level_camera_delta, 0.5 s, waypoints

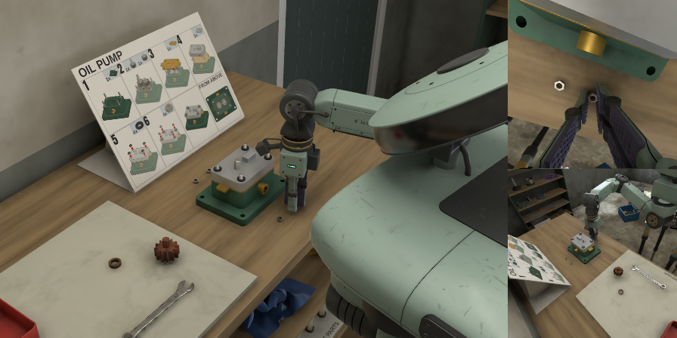R 94 827 1061, 0 100 0, 27 0 96, 11. Base. Camera 848, 1 57 82, 100 -1 0

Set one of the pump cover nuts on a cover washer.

R495405507500472500489 B500500500
